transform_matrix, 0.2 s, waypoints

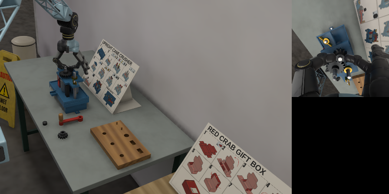R 629 594 186, 0 0 -100, 90 -43 0, 22, tips 0 -24 157, 30 101 175, 0 21 160, -30 94 177. Base. Camera 86 -879 973, 51 69 -52, 83 -54 10
matrix: 0.429 0.904 -0.004 0.629 0.904 -0.429 0.003 0.594 0.001 -0.005 -1.000 0.186; gripper: 0.022; thumb: 0.000 -0.024 0.157; index: 0.030 0.101 0.175; middle: 0.000 0.021 0.160; ring: -0.030 0.094 0.177
base: 0.000 0.000 0.000

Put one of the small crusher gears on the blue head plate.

matrix: 0.429 0.904 -0.004 0.629 0.904 -0.428 0.003 0.593 0.001 -0.005 -1.000 0.193; gripper: 0.037; thumb: 0.000 -0.033 0.158; index: 0.030 0.115 0.166; middle: 0.000 0.029 0.160; ring: -0.030 0.110 0.168
